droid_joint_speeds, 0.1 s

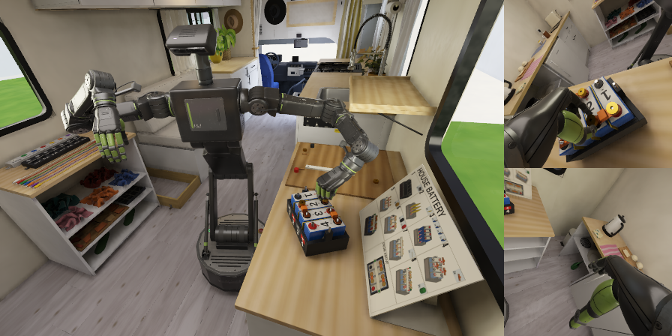R joints 86 63 -46 129 -92 95 -139, 380 -210 382, 0 -1 -100, 92 39 0, 96, tips 15 -12 123, 21 106 124, 4 106 125, -13 107 122, -28 104 102. L joints -19 80 15 88 117 -81 -87, 341 473 136, 1 0 -100, -22 97 0, 9, tips 14 -30 124, 17 -63 126, 6 -45 70, -10 -41 62, -22 -40 56. Torso joints 458. Base. Camera 1005 281 726, -82 -10 -56, -7 100 -7

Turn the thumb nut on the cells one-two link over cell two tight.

[0.00, 0.00, 0.00, 0.00, 0.00, 0.00, 0.00, 0.00, 0.000, 0.000, 0.000, 0.000, 0.000, 0.000, 0.000, 0.000, 0.000, 0.000, 0.000, 0.000, 0.000, 0.000, 0.000, -0.01, 0.00, 0.01, 0.00, 0.00, 0.00, 0.00, 1.00, -0.010, -0.011, 0.000, 0.000, 0.000, 0.000, 0.000, 0.000, 0.000, 0.000, 0.000, 0.000, 0.000, 0.000, 0.000, 0.000, 0.000, 0.000, 0.00]
